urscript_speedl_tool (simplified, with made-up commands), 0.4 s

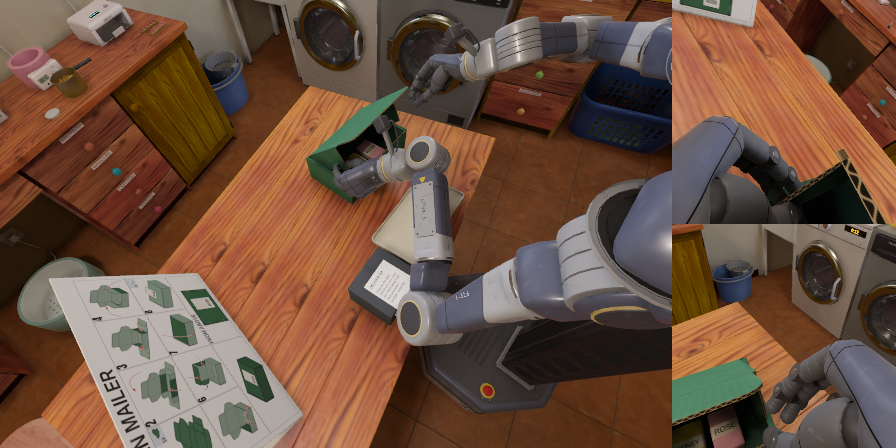R 139 524 624, -54 84 -9, -12 4 99, 9, tips 15 35 124, 24 59 126, 6 59 126, -10 40 66, -22 39 59. L -50 616 507, -41 52 74, 76 -24 60, 0, tips 14 -37 124, 23 -51 125, 5 -51 125, -10 -42 56, -22 -41 51. Base. Camera 1550, -9 87 49, 99 10 0

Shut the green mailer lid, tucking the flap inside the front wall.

right: speedl(in_tool([0.085, -0.069, -0.056, 0.22, -0.44, -0.50]), a=5)
right: rq_move(232)
right: set_thumb([0.000, 0.000, 0.000])
right: set_index([0.000, 0.000, 0.000])
right: set_middle([0.000, 0.000, 0.000])
right: set_ring([0.000, 0.000, 0.000])
right: set_little([0.000, 0.000, 0.000])
left: speedl(in_tool([0.000, 0.000, 0.000, 0.00, 0.00, 0.00]), a=5)
left: rq_move(255)
left: set_thumb([0.000, 0.000, 0.000])
left: set_index([0.000, 0.000, 0.000])
left: set_middle([0.000, 0.000, 0.000])
left: set_ring([0.000, 0.000, 0.000])
left: set_little([0.000, 0.000, 0.000])
set_base([0.000, 0.000, 0.000])
